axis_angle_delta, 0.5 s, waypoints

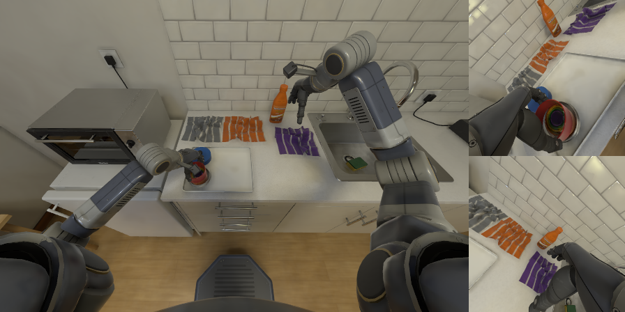R 577 -215 1210, 0 0 -100, 100 0 0, 96, tips 15 -12 123, 21 106 124, 4 106 125, -13 107 122, -28 104 102. L 466 162 997, 0 0 -100, -94 35 0, 78, tips 15 0 125, 24 -93 125, 6 -94 125, -10 -42 56, -22 -41 51. Base. Head 0 52. Camera 109 0 1540, 62 0 -78, 0 -100 0

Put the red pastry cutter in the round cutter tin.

right position: 0.0 -0.1 0.0
left position: 0.3 -0.2 -0.2; rotation: -0.18 -0.18 0.97 0.9; gripper: 6.4; thumb: 0.0 -1.1 0.1; index: 0.0 0.4 0.1; middle: 0.0 0.5 0.0; ring: 0.0 0.0 0.0; little: 0.1 0.1 0.1
base: 0.0 0.0 0.0
